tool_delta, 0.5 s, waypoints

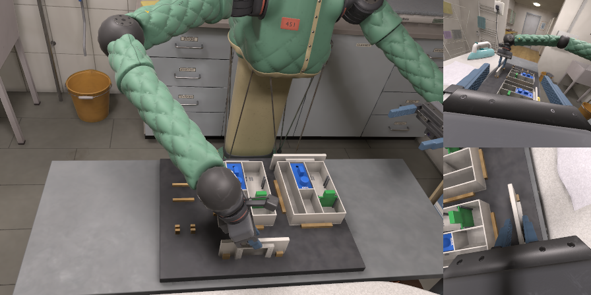R 160 739 503, 50 86 6, 12 0 -99, 23. L 515 532 702, -95 7 -30, -30 -1 95, 110. Camera 825, 7 67 74, 99 -11 0

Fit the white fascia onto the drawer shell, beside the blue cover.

R500500500500500500477 L500500500500500500500
